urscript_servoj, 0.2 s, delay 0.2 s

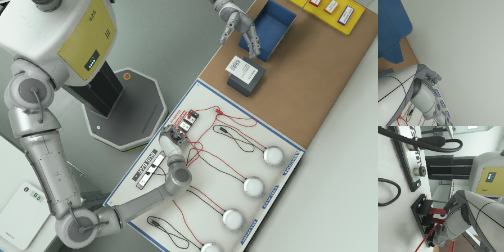R joints 54 58 -85 93 -34 64 4, 461 -95 46, 10 80 -59, -98 17 7, 12, tips 16 31 122, 18 71 124, 7 47 84, -11 43 72. L joints 10 42 9 126 -110 49 -82, 546 188 329, 30 -95 9, -90 -25 35, 104, tips 9 10 133, 25 -112 135, 6 -113 135, -11 -113 131. Torso joints 765. Base. Camera 568 -260 1093, -7 19 -98, 90 43 2
servoj([0.9485, 1.0057, -1.4845, 1.6289, -0.5856, 1.1110, 0.0777]) # right
rq_move(225) # right
set_thumb([0.016, 0.031, 0.122]) # right
set_index([0.018, 0.071, 0.124]) # right
set_middle([0.007, 0.047, 0.084]) # right
set_ring([-0.011, 0.043, 0.072]) # right
servoj([0.1831, 0.7249, 0.1573, 2.1916, -1.9144, 0.8619, -1.4362]) # left
rq_move(0) # left
set_thumb([0.009, 0.010, 0.133]) # left
set_index([0.025, -0.112, 0.135]) # left
set_middle([0.006, -0.113, 0.135]) # left
set_ring([-0.011, -0.113, 0.131]) # left
set_torso([0.765])
set_base([0.000, 0.000, 0.0000])

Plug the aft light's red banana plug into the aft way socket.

servoj([0.9749, 1.0739, -1.4898, 1.6794, -0.5640, 1.1119, 0.1832]) # right
set_thumb([0.017, 0.031, 0.122]) # right
set_middle([0.006, 0.047, 0.082]) # right
set_ring([-0.011, 0.043, 0.071]) # right
set_base([0.000, 0.000, 0.0001])
